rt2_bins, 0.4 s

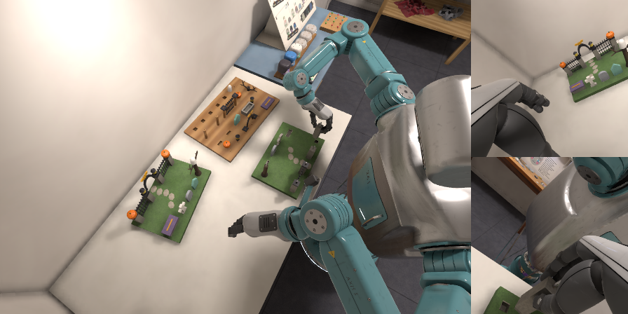R 264 -283 127, -15 14 -98, -75 63 20, 18, tips 14 31 125, 21 64 125, 4 63 125. L 535 142 322, 0 0 -100, -100 0 0, 96, tips 15 12 123, 21 -106 124, 4 -106 125. Base. Camera 576 255 941, 2 -45 -89, -100 0 -2

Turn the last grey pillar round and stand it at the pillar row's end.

0 117 129 107 128 128 157 247 128 128 128 128 128 128 128 128 128 128 128 128 128 128 128 0 128 128 128 128 128 128 128 128 128 128 128 128
